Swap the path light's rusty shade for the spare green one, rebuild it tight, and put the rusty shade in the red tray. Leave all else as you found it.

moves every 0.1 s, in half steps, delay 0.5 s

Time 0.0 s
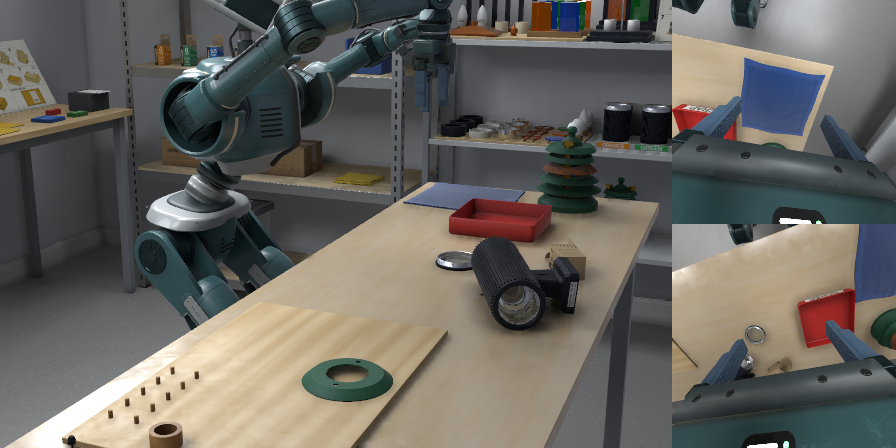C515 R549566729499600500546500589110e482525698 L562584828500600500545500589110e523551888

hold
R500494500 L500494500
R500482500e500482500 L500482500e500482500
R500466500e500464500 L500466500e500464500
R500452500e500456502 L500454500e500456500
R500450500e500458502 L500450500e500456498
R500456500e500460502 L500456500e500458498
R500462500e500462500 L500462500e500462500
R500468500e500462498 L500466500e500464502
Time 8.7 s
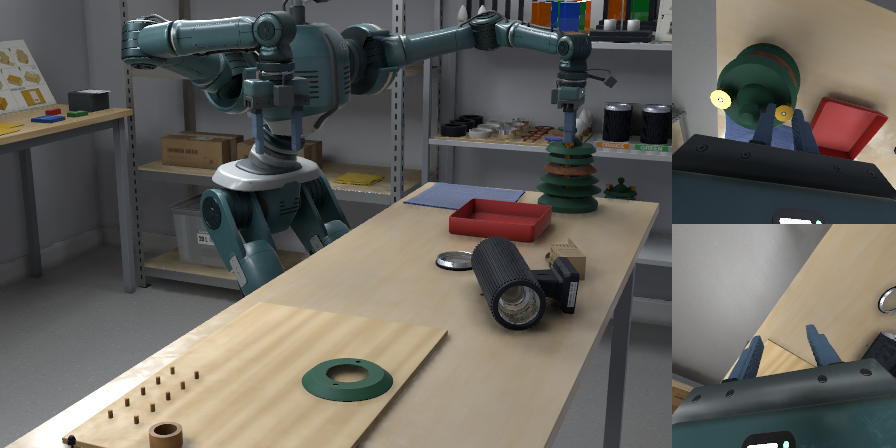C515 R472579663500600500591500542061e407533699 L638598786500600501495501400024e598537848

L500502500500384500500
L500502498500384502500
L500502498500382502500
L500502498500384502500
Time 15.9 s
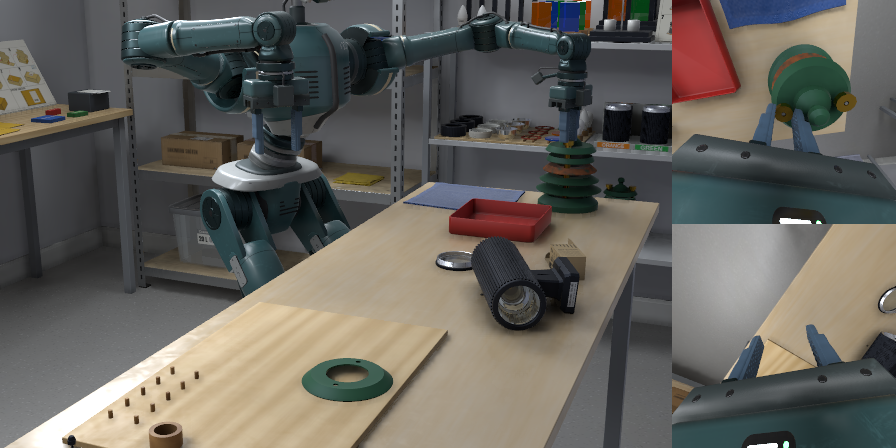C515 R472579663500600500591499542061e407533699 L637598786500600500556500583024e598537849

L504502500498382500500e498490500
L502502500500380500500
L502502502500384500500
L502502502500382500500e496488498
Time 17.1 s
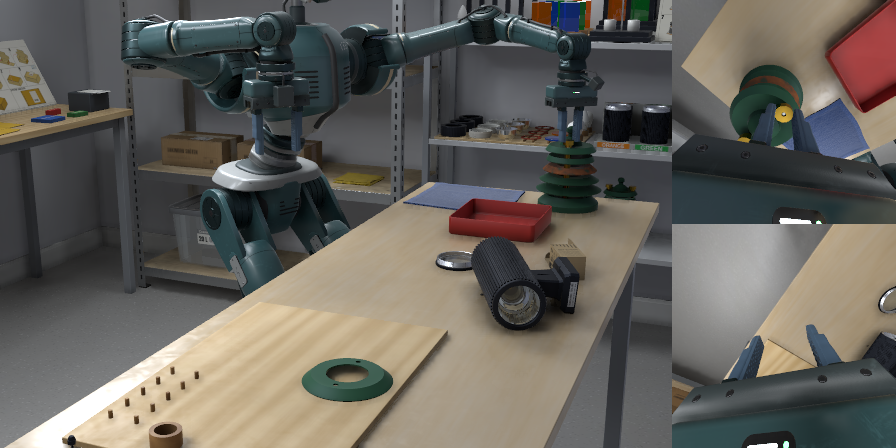C515 R472579663500600500591499542061e407533699 L638598785501600500404501474024e597533847

L500498502500600500506e502506504
L500496500500618498500
L498496500500620498500e502504502
L498498500500618500500
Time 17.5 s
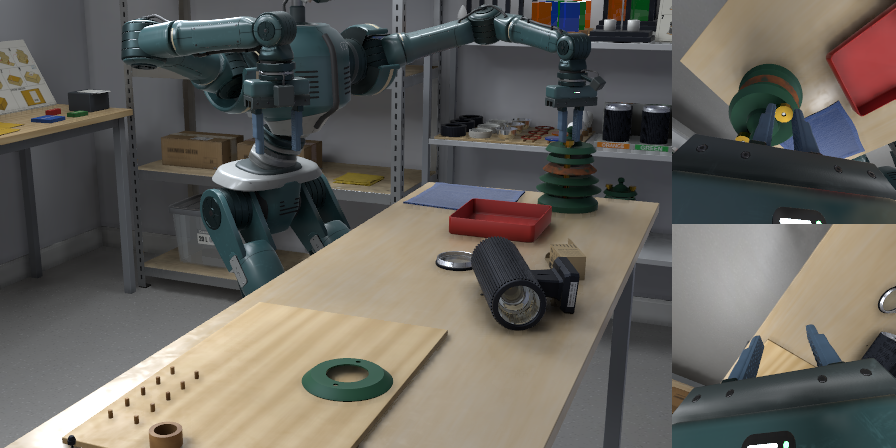C515 R472579663500600500591499542061e407533699 L638598785501600500404501473024e597533847

L500500500500616498500
L502502500500616498500e502506500
L500500498500616500500
L500498498500618498500
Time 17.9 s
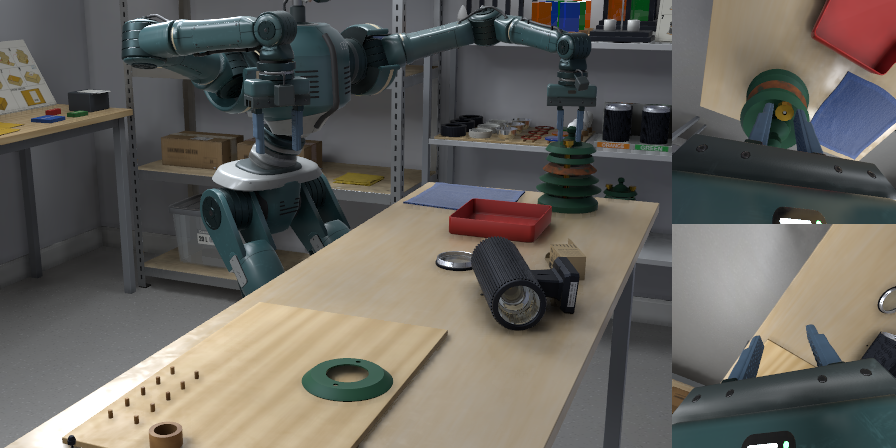C515 R472579663500600500591500542061e407533699 L638597786501600500415501553030e597534848

L500500502500616498500e502506500
L500500500500618500500
L500500498500616498500e502504496
L500502500500616498500
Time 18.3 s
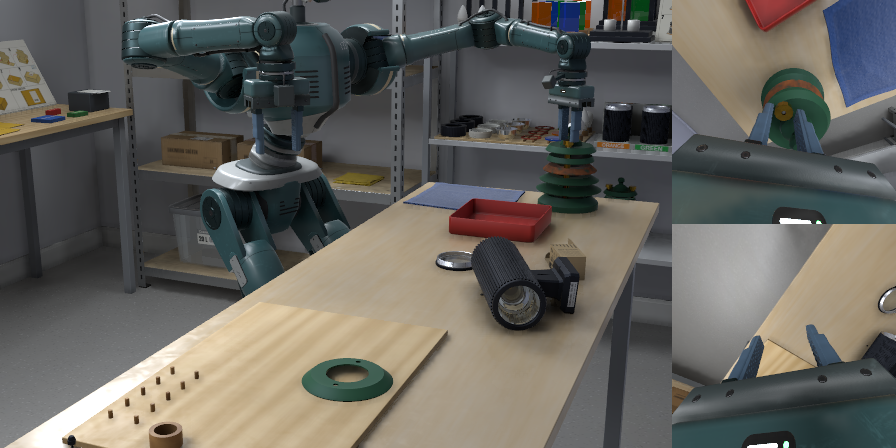C515 R472579663500600500591500542061e407533699 L638597786500600499489501599030e597536849

L500500500500618498500
L500500500500618500500e500504500
L500500500500618500500
L500500500500616498500
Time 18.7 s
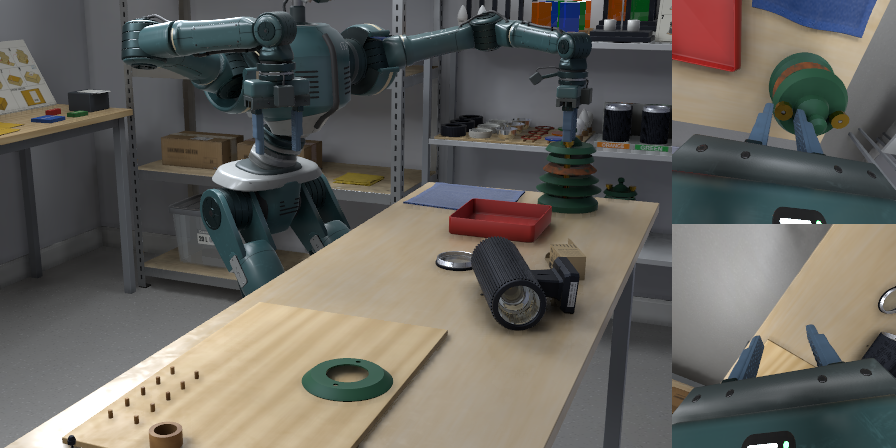C515 R472579663500600500591500542061e407533699 L638597786500600499562501579030e598538849

L500502500500616498500e500502500
L500500500500618498500
L500498500500618498500
L500500500500618500500e500504500
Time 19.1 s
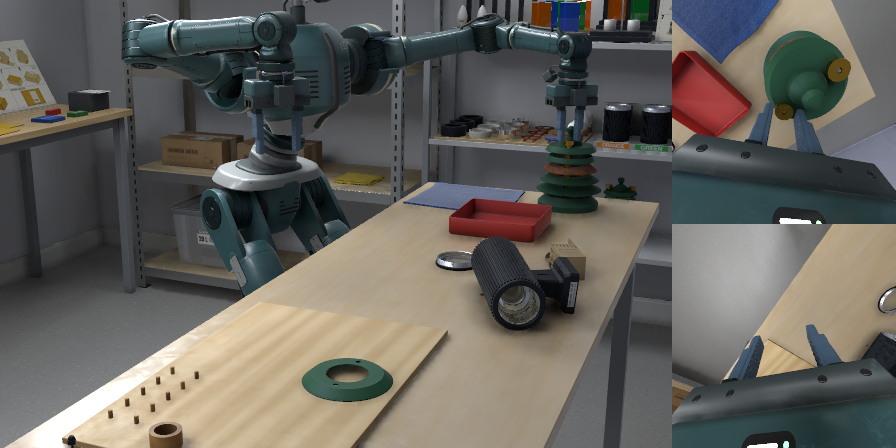C515 R472579663500600500591500542061e407532699 L638597786499600500600501500030e598539849

L500502500500616500500
L500502500500616498500
L500504500500618498500e500502502
L500504500498618500500
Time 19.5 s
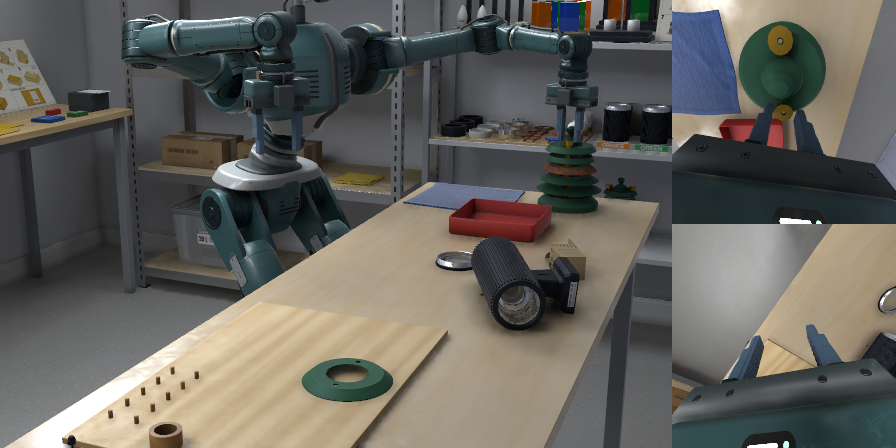C515 R472579663500600500591500542061e407533699 L638597786500600500562500422030e598541849

L500504500498608500500
L502504502500568498500
hold
hold
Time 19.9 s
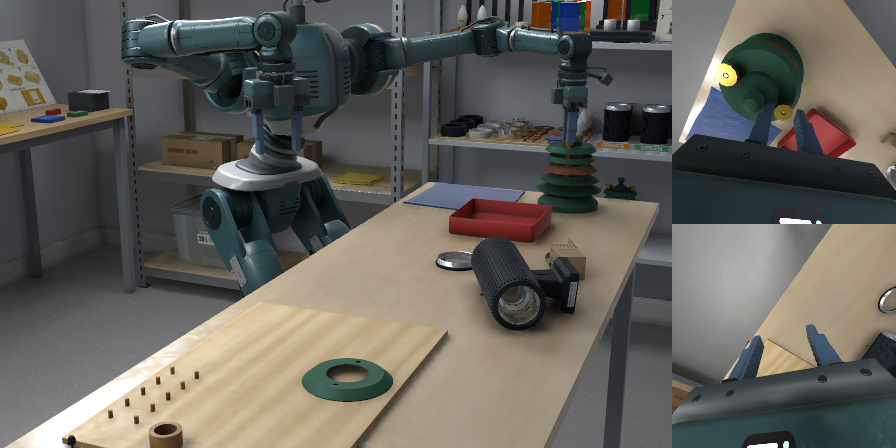C515 R472579663500600500591500542061e407533699 L638598786500600501467501406030e598541849

L502504500500500500500
hold
L502504500500490500484
L502502502500448500500e498490502
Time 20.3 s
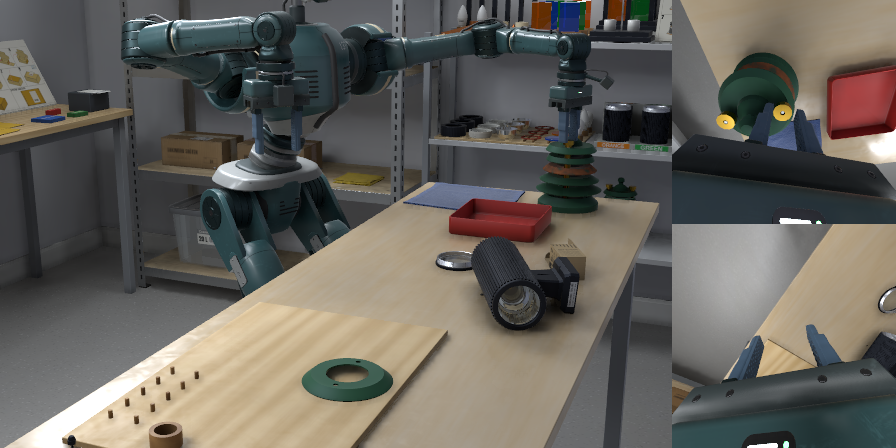C515 R472579663500600500591499542061e407533699 L638598786500600500424501435030e599543849

L500502502500406502500
L498502500500386502500
L498502500500380502500e498494500
L498502500500382502500
L498502500500380502500
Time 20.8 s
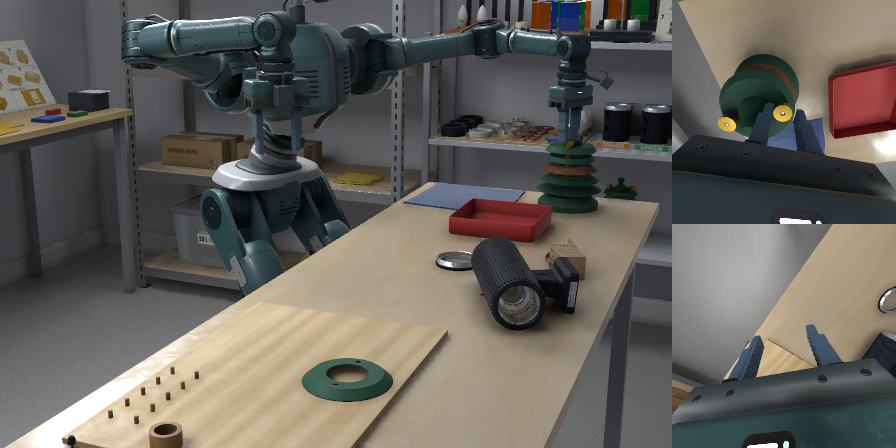C515 R472579663500600500591500542061e407533699 L638598786501600501436501424025e599542849

L498502500498382502500e500496502
L498502500498384502500
L498502498498382502500
L498502498500382502500e498494500
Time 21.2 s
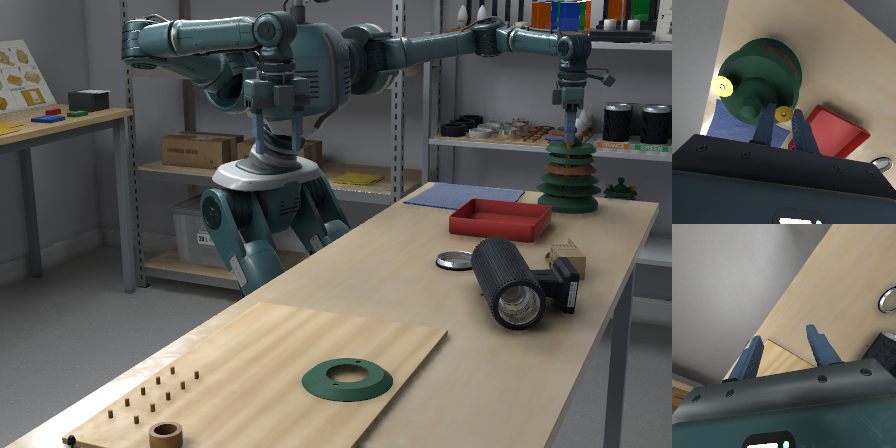C515 R472579663500600500591500542061e407533699 L638598786501600501518501402024e598541849

L498502498500382502500
L498502498500384502500
L500502498500384502500e498492498
L500502498498384502500
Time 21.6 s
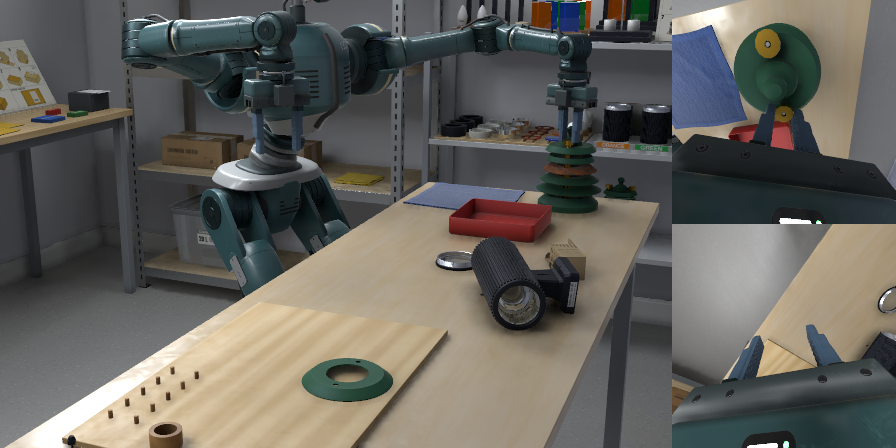C515 R472579663500600500591500542061e407533699 L638598786500600500582500443024e598540849

L500502498498380502500
L500502498498380502500e500494496
L502502498498382502500
L502502498498384502500
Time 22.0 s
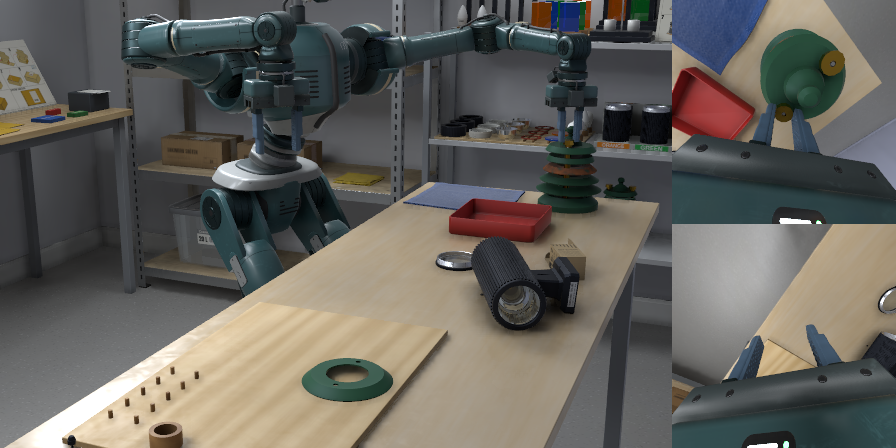C515 R472579663500600500591500542061e407533699 L638598786500600500592500539024e598539849

L502502498498384502500e498492500
L502502500498384502500
L502502500498384500500
L502502500498382500500e498490500
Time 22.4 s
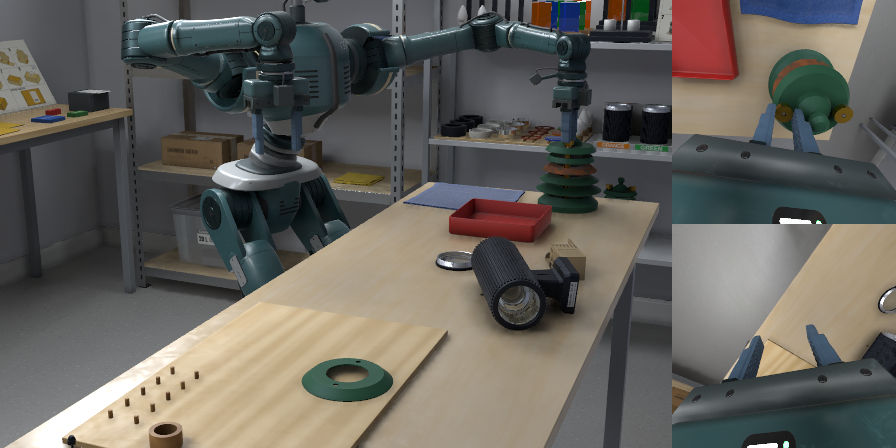C515 R472579663500600500591499542061e407533699 L638598786501600501526499597024e598537848

L502502500498380500500
L502502500500382500500
L502502502500382500500e496488500
L500502502500390500500
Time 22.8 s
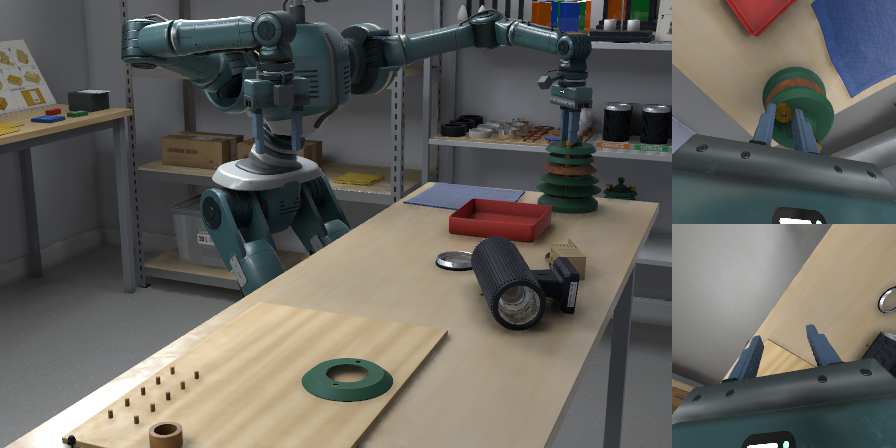C515 R472579663500600500591499542061e407533699 L638598786500600500450499587024e597536848

L500502502502432500500
L500502502502478500500
hold
hold
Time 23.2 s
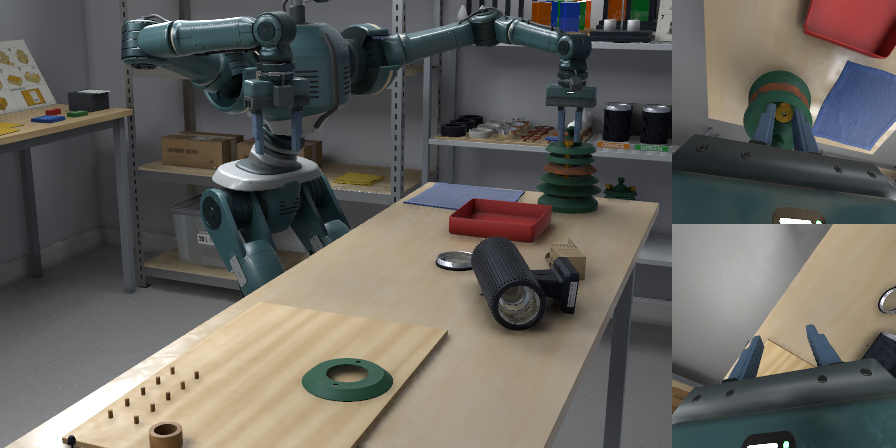C515 R472579663500600500591499542061e407533699 L638598786500600500401500515024e597534848

L500500502500550500510
L500498502500600500506
L500498500500618498500e502504502
L500496498500620498500
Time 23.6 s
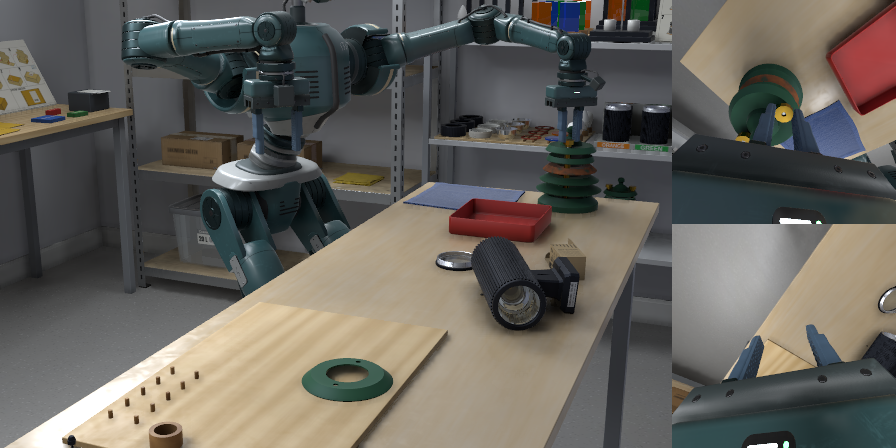C515 R472579663500600500591499542061e407533699 L638598786501600500404501473024e597533847

L500496498500618498500
L500500500500618500500e500506502
L500500500500618500500
L500498500500618498500
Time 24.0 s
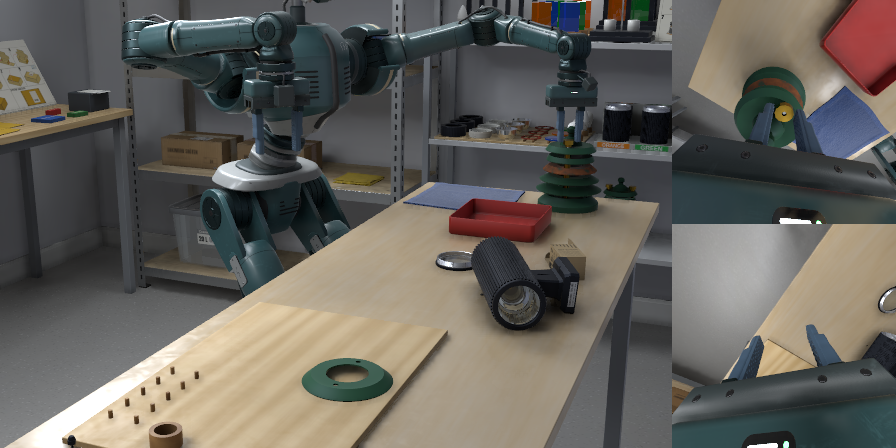C515 R473578663500600500591500542061e407533699 L638598786500600500405501532030e597534848

L500500500500618498500e502506502
L500502500500618498500
L500502500500620498500
L500500500500616500500e500504498
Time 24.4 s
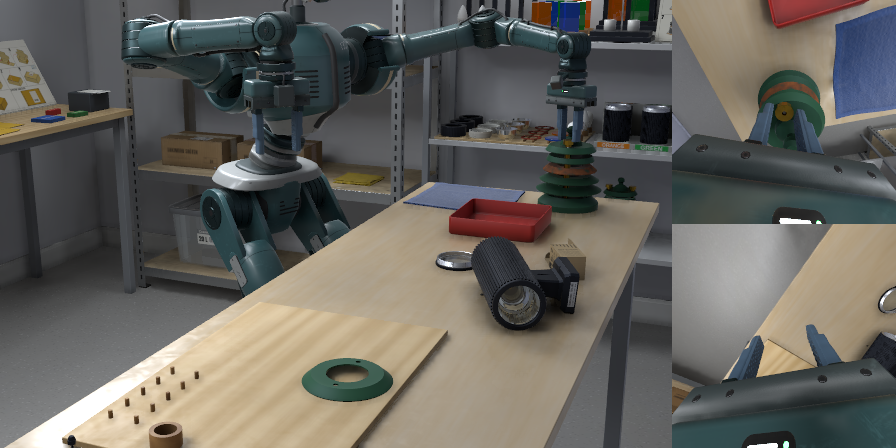C515 R472579663500600500591500542061e407533699 L638598786500600499456500590030e597536848

L500500500500616500500
L500500500500618498500
L500502500500618498500e500504502
L500500500500618498500
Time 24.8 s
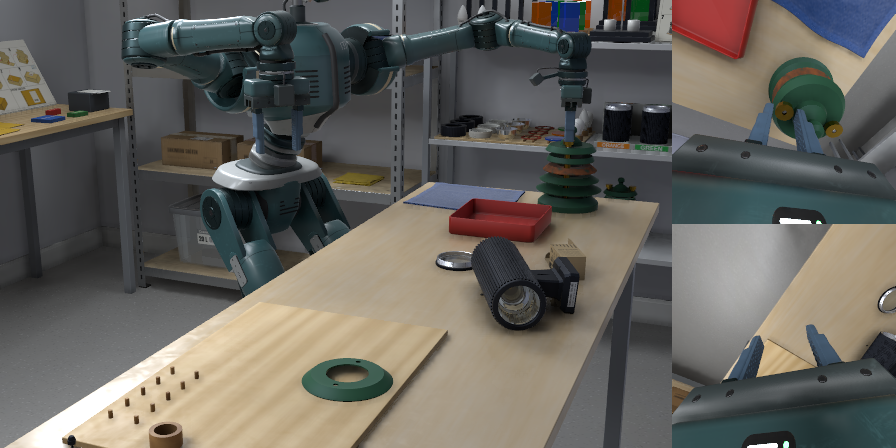C515 R472579663500600500591500542061e407532699 L638597786500600499553500585030e598538849

L500498500500618498500
L500500500500616498500e500500500
L500502500500618500500
L500500500500618500500
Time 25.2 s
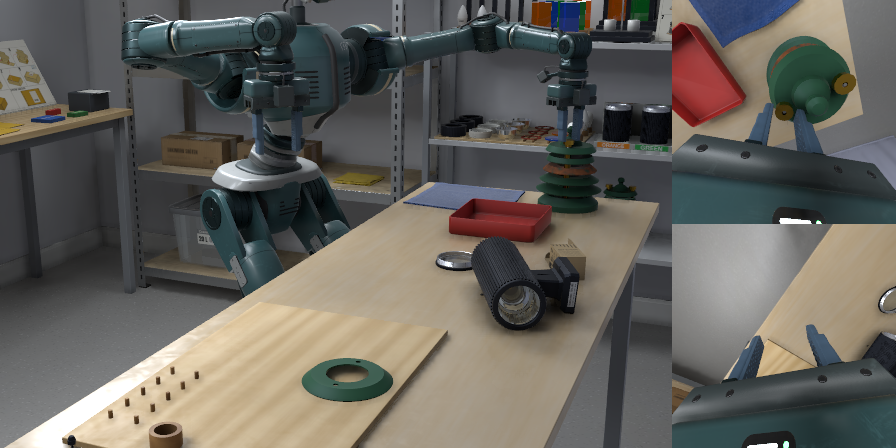C515 R472579663500600500591500542061e407533699 L638598786499600500599501512030e598539849

L500502500500618498500e500504502
L500500500500616498500
L500500500500616498500
L500504500500616498500e500504504
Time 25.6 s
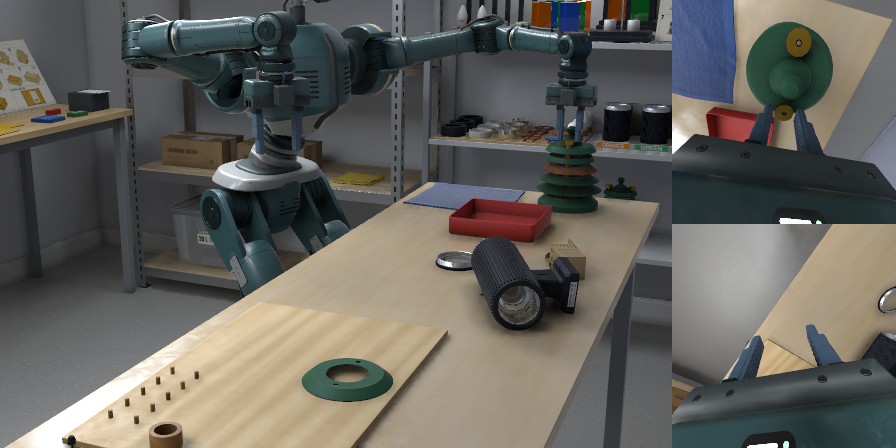C515 R472579663500600500591500542061e407533699 L638597786499600500571500430030e598540849

L500504500500618500500
L500504500500610500500
L502504500500566500500
L504504500500524500500
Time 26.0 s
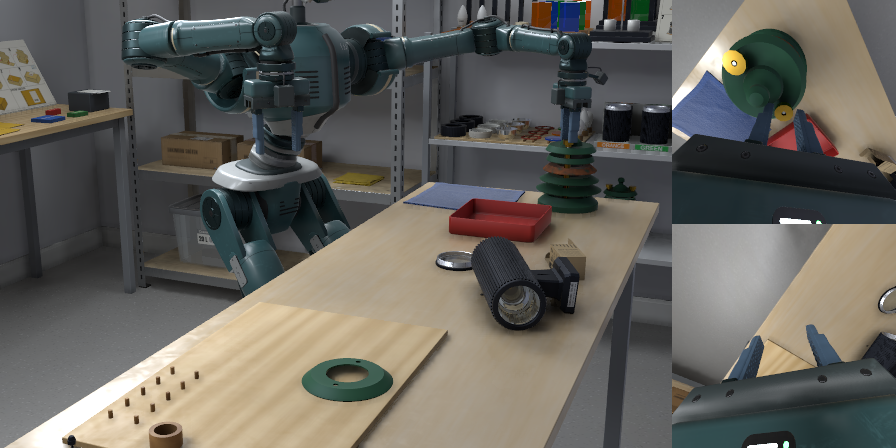C515 R472579663500600500591500542061e407533699 L638597786500600501500501400030e598541849

hold
hold
L500502502500448500484e498492504
L500502502500398500500
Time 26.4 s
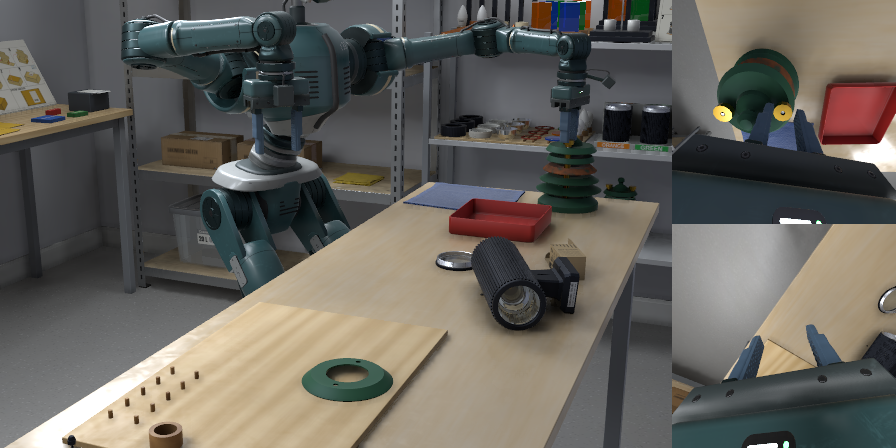C515 R472579663500600500591499542061e407533699 L637598786500600501425500434030e599543849

L500502502500382500500
L498502500500382502500e500496498
L498502500500384502500
L498502500500384502500e498492500
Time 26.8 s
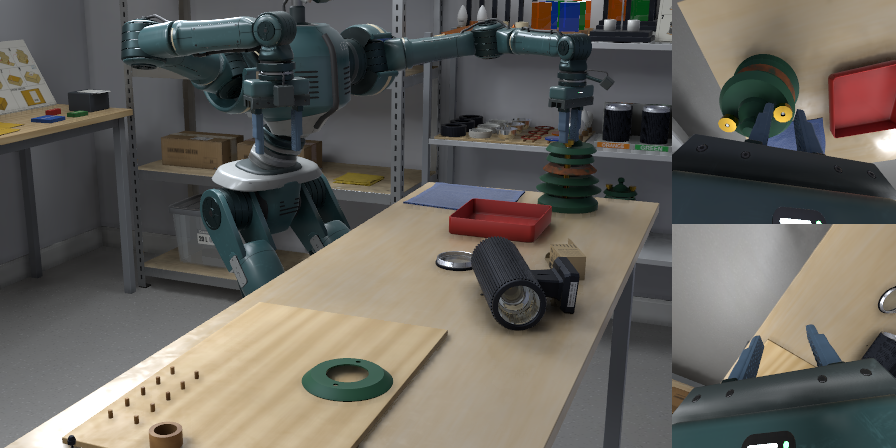C515 R472579663500600500591499542061e407533699 L638598786500600501427500432030e599542849

L498502500500382502500
L498502498500382502500
L498502498500382502500e498492500
L498502498498384502500
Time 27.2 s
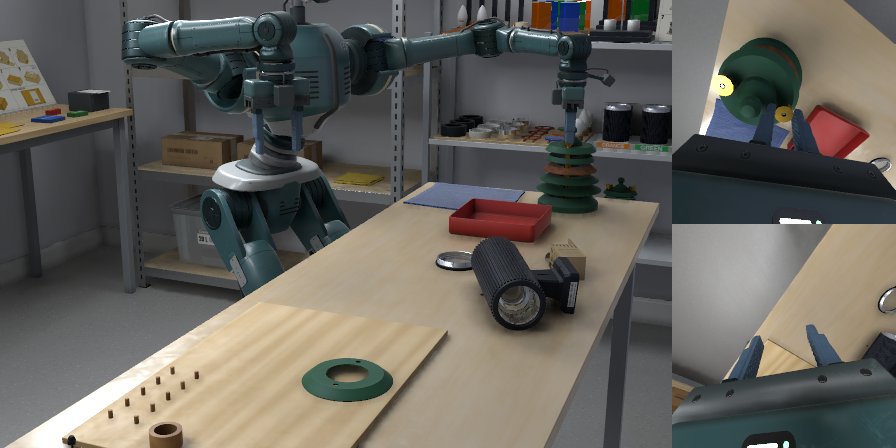C515 R472579663500600500591499542061e407533699 L638598786500600501507501400024e598541849

L498502498498384502500
L500502498500382502500
L500502498500384502500e498492498
L500502498498382502500
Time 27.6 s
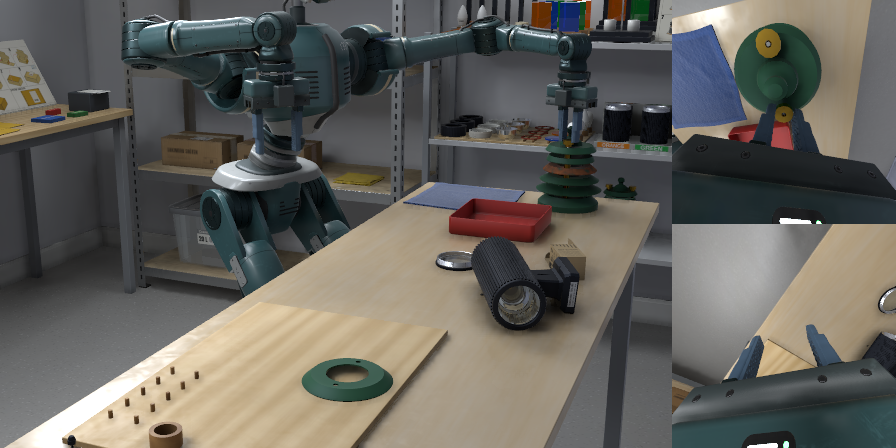C515 R472578663500600500591499542061e407533699 L638598786500600501589500454024e598540849

L500502498498384502500
L500502498498382502500e498492500
L500502498498380502500
L502502498498382502500
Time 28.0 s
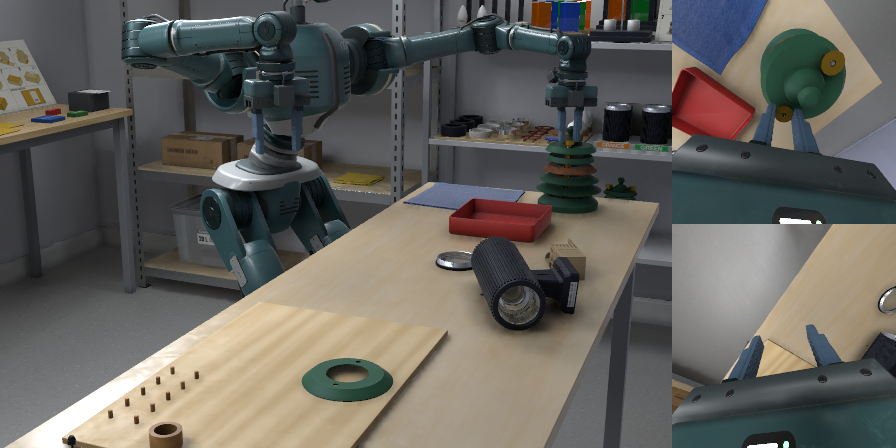C515 R472579663500600500591500542061e407533699 L638598786500600500596500530024e598539849

L502502498498384502500e498492498
L502502498498382502500
L502502500498382502500
L502502500498384500500e498490500
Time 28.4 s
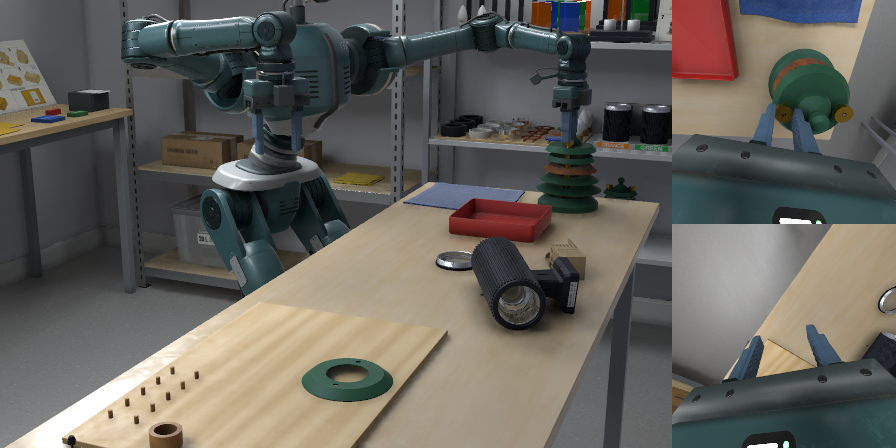C515 R472579663500600500591499542061e407533699 L638598786501600500525500597024e598537849

L502502500500384500500
L502502500500384500500
L502502500500384500500
L500502502500392502500e498492498
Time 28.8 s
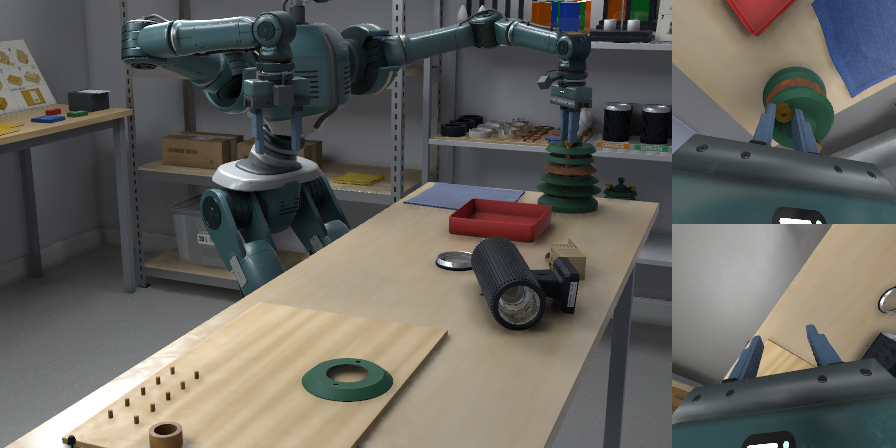C515 R472579663500600500591499542061e407533699 L638598786500600500440500580024e597536848

L500502502500432500500
L500502502500476500500
hold
hold
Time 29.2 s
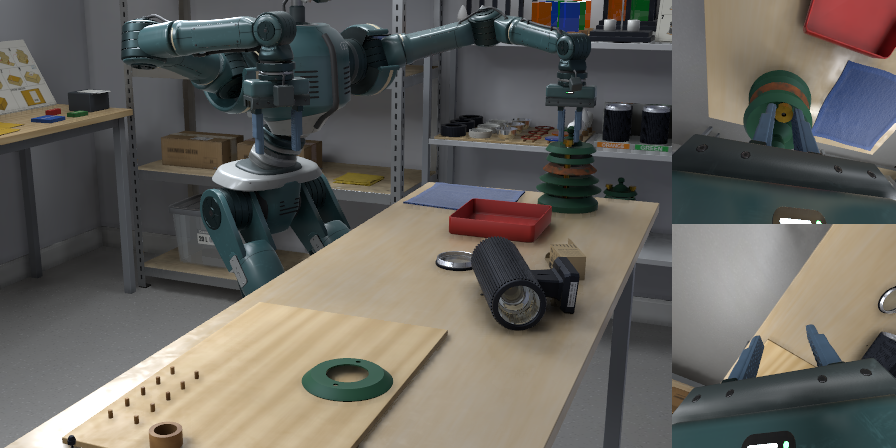C515 R472579663500600500591499542061e407533699 L638598786501600500401501515024e597534848

L500500500500550500510
L500498500500600500506e502506502
L500496500500616500500
L500496500500616498500
